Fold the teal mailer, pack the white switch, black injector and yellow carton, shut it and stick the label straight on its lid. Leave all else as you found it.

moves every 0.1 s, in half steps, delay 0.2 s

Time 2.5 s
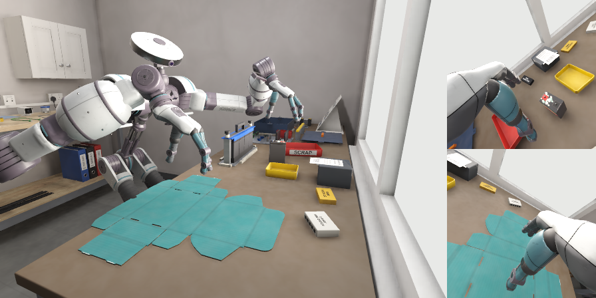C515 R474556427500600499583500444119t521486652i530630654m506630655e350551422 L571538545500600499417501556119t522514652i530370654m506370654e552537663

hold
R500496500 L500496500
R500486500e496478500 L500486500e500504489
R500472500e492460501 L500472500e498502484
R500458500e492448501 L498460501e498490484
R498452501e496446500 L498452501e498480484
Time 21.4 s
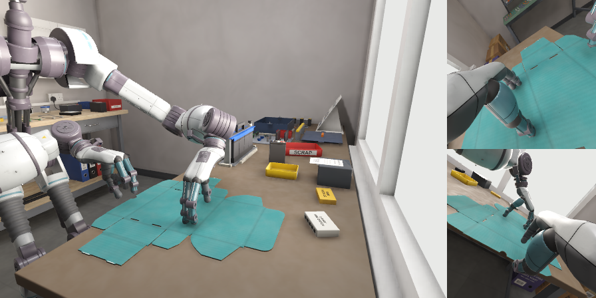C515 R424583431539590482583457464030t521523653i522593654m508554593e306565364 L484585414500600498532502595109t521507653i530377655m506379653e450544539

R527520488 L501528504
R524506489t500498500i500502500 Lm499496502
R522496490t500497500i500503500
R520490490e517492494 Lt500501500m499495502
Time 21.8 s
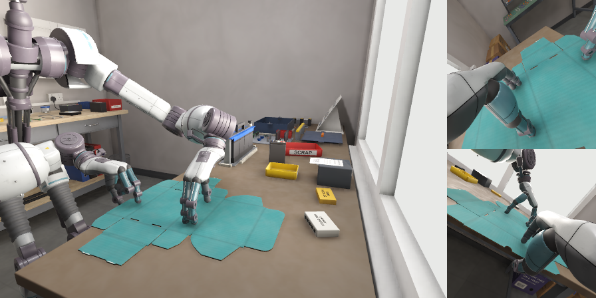C515 R428588429540590482582456464031t521523653i522593654m508554593e305566365 L484585414500600498532502595108t521507653i530377655m506379654e450545540

R519482493501500504500e524488491
R518474491503500507500
R518460491504500509500 Lm499494502
R518450491504500509500i499499500 Lm499494501
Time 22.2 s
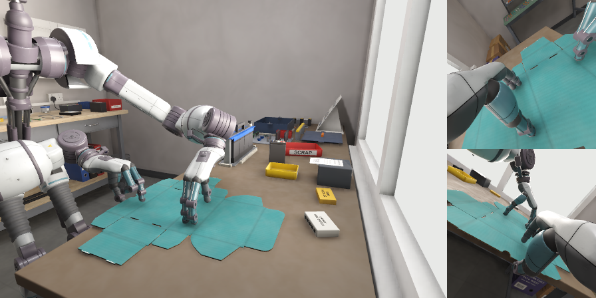C515 R431586428539590482583457464036t521519653i522596654m508554593e308564364 L484585414500600497532503595108t521506653i530377655m506378654e450545540

R522438492504500509500t500504500i500498500e545476489 Lt501502500
R526434490506500511500t501514499i501489499m500500498e551472489 Lm499493501
R533428485506500511500t502526496i503479496m500499496e558468489
R537426484504500509500t503533493i504473494e559468493 Lt501503499
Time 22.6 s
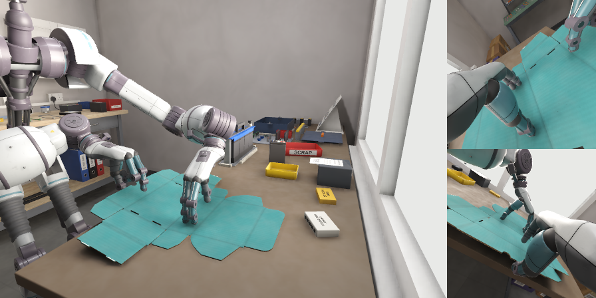C515 R434573427532593486586464462033t521519653i522593654m508554592e318559361 L484585414500600497532503595108t521506654i530377655m506378655e450545540

R544424481502500506500t499495501i498508502m500500502e562466494
R550424479t498482503i497518504m500500503e560464494 Lm499492501
R558428474t498476503e558462495
R564428471t499486501m500501501e559460497
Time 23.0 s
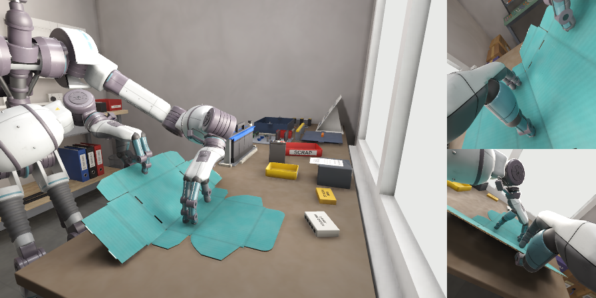C515 R441558423528595487587469462022t522528653i522587654m509554592e329553359 L484585414500600497532503595109t521507653i530377655m506378655e450545540

R568440470e554462497 Lm498492500
R565452473e547468499
R542472482t501503500 Lm498492500
Rt501506500
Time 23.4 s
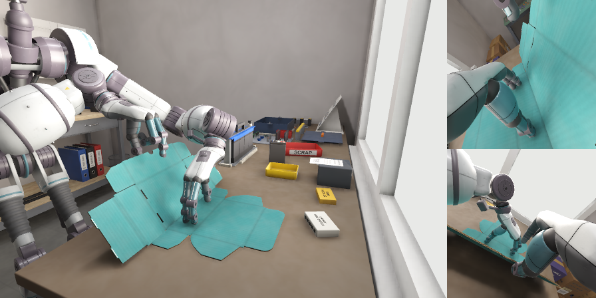C515 R453546418528595487587469462041t520512654i521593655m509554593e340545359 L484585414500600497532503595109t521507653i530377655m506378654e450545540

R494510500t501508500 L500530500m498491501
R481520507t501508500 Lt500502500
R461540515t501508500
R445556523t500507499
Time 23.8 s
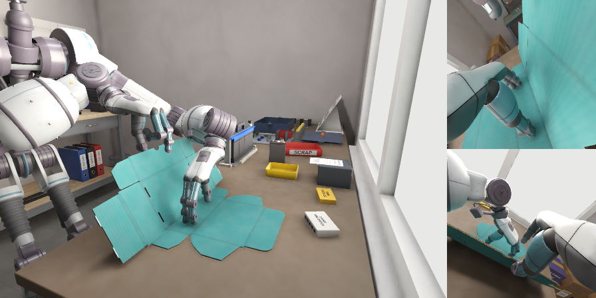C515 R453545418529595487587469462035t521518654i521593655m509554593e339546359 L484585414500600497532503595110t522508653i530377655m506378654e450545540

R436576524e443538502 Lt500502499
R442584522t500504499e441536503 Lm498494500
R449594519e438536506 Lt500497500i500503500m499500500
R459596516t500501500e440536510 Lt500492502i500505501m500502500
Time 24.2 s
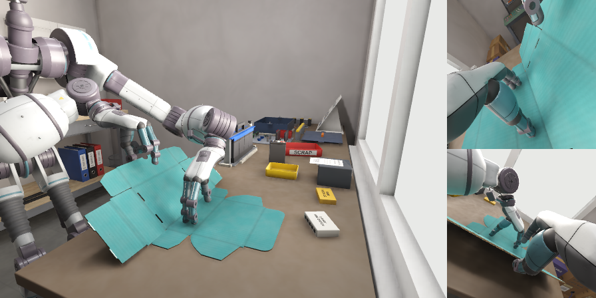C515 R442556423529595487587468462029t522524653i521593655m509554593e332551359 L484585414500600497532503595110t521508653i530377655m506377655e450545540

R467590508e445530508 Lt500492502i500503501
R472576500t500498500e450522504 Lt500493501m500501501
R481558494e460512500 Lt500495501i500499500m500500501
R486542492t500498500 Lt500496501
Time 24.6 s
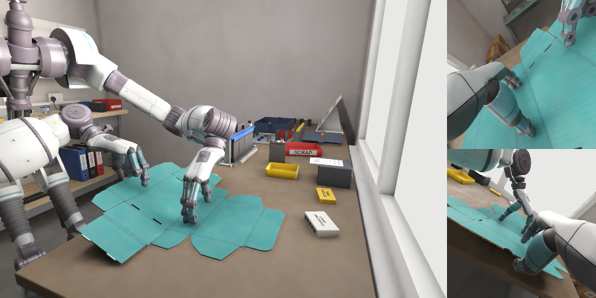C515 R433576426529595487587469462028t522525653i521593655m509554593e317559361 L484585414500600498532502595108t521508653i530380656m506378653e450545540

R495524493 Lt500497501i500498500
hold
Li500498499m499499501
R504504499 Lt500498500
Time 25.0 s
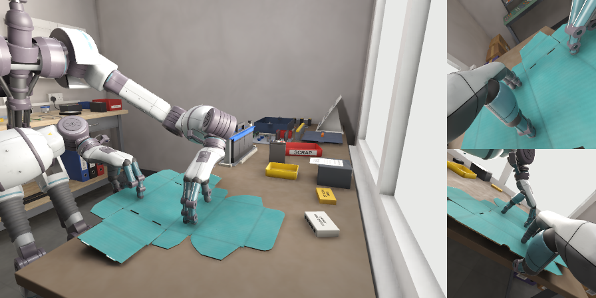C515 R431581425529595487587469462030t521524653i521594655m509554593e312560361 L484585414500600498532502595110t521508653i530378656m506378653e450545540

R506504498
R510508492
R514510486 L500522504
R510510488 L494490513t500498501i500499500
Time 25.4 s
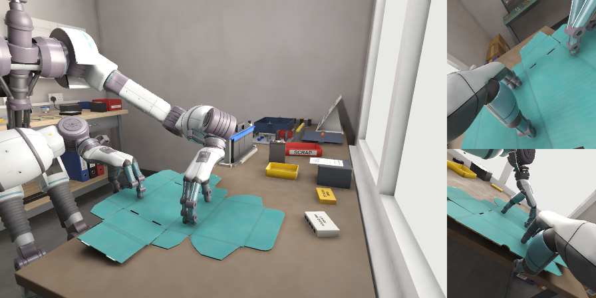C515 R431581425529595487587469462030t521524653i521594655m509554593e312560361 L484585414500600498532502595110t521509653i530378655m506378653e450545540

R506506493 L487458526t500501500i500497500m500497501e511478530
L469452554t500503500i500497500m501498501e506478562
Ri500499500 L456466581i500498500e493484590
Ri500498500 L442492597
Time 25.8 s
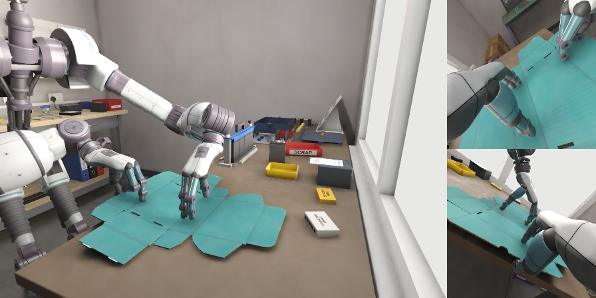C515 R433583423529595488587469462032t522522653i521594655m509554593e312560360 L481579419501600500532500595114t521509653i530374654m506375654e451542546

L449500592t501497500i500503500m500502500
Ri500499500 L460524571t501496501i500503501m500501500
L476544543t500490502i500506501m500504500
L488554519t500498500i500501500m500501500
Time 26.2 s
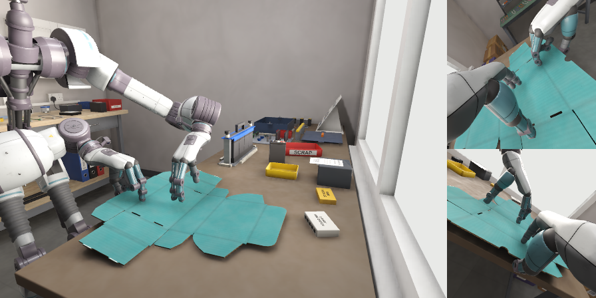C515 R432582424529595488587469462030t522523653i522593655m509554593e312560360 L471579437501600500532500595111t521508653i530376655m506375654e447541566

R501500497 L496550506t500502499i500499499
R505488492501500502500 L497540503t500504499
R511476485502500506500
R523466483503500507500t499504500 Lt500503500m500499502
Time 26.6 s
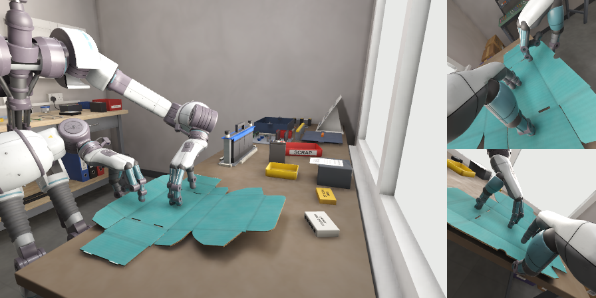C515 R432582423528595488587469462034t522520653i522593655m509554593e312560360 L470585439501600498532502595108t521506653i530377655m506377653e445543569

R534464483504500509500t498505500e543476490
R544466481504500509500t498506500e548474490 Lt501503499
R550474479504500511500t498508500e547476495
R551486476505500513500e545480500 Lm501499502
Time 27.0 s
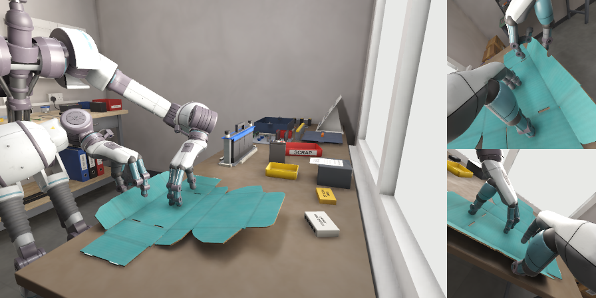C515 R436576420524596489588473461035t522519654i522593655m509554593e317557359 L470585439501600498532502595109t521507654i530377654m505377653e444543569

R553494476505500513500t499509499e543482501
R552504478504500511500e539484502 Lm501498502
R549512477506500511500t498509499 Lt502502500
R543518479505500509500 Lm501498502
